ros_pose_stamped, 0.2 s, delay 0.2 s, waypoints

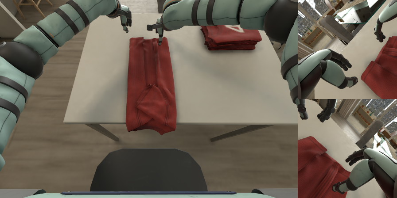R 687 -48 50, 2 9 -100, 100 8 2, 62, tips 13 2 104, 18 76 105, 3 77 106. L 707 93 85, 0 -11 -99, -98 21 -3, 26, tips 13 -20 104, 18 -58 104, 4 -60 105. Base. Head 0 54. Camera 168 0 498, 41 0 -91, 0 -100 0
right_pose: {position: {x: 0.6873, y: -0.0476, z: 0.0500}, orientation: {x: -0.676, y: -0.735, z: -0.038, w: 0.024}}
right_gripper: {position: 0.0619}
right_thumb: {thumb_x: 0.0132, thumb_y: 0.0018, thumb_z: 0.1044}
right_index: {index_x: 0.0180, index_y: 0.0759, index_z: 0.1052}
right_middle: {middle_x: 0.0033, middle_y: 0.0768, middle_z: 0.1056}
left_pose: {position: {x: 0.7073, y: 0.0926, z: 0.0846}, orientation: {x: 0.628, y: -0.776, z: 0.044, w: 0.033}}
left_gripper: {position: 0.0262}
left_thumb: {thumb_x: 0.0132, thumb_y: -0.0201, thumb_z: 0.1039}
left_index: {index_x: 0.0178, index_y: -0.0576, index_z: 0.1044}
left_middle: {middle_x: 0.0036, middle_y: -0.0602, middle_z: 0.1050}
base: {forward: 0.0000, left: 0.0000, turn_left: 0.000}
head: {pan: -0.002, tilt: 0.941}

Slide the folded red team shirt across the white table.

right_pose: {position: {x: 0.7123, y: -0.0676, z: 0.0500}, orientation: {x: -0.666, y: -0.743, z: -0.050, w: 0.042}}
right_gripper: {position: 0.0620}
right_thumb: {thumb_x: 0.0130, thumb_y: 0.0026, thumb_z: 0.1045}
right_index: {index_x: 0.0180, index_y: 0.0760, index_z: 0.1052}
left_pose: {position: {x: 0.7172, y: 0.0826, z: 0.0546}, orientation: {x: 0.640, y: -0.765, z: 0.049, w: 0.048}}
left_gripper: {position: 0.0289}
left_thumb: {thumb_x: 0.0123, thumb_y: -0.0185, thumb_z: 0.1047}
left_index: {index_x: 0.0178, index_y: -0.0607, index_z: 0.1054}
left_middle: {middle_x: 0.0036, middle_y: -0.0611, middle_z: 0.1050}
base: {forward: 0.0000, left: 0.0001, turn_left: 0.000}
